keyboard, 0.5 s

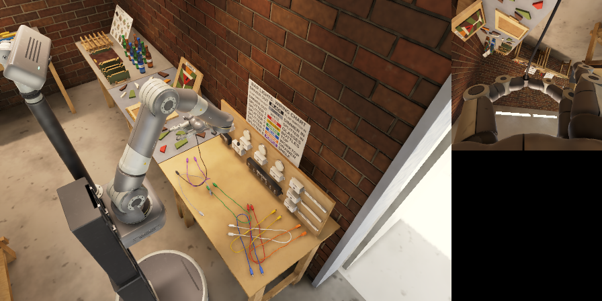R -197 991 1109, -66 48 58, -53 24 -81, 6, tips 0 -17 158, 30 98 176, 0 12 160, -30 95 177. Base. Camera 2280, 0 74 67, 100 0 0

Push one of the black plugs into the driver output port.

> d19 r136 s6 i12 q7 j6 x6
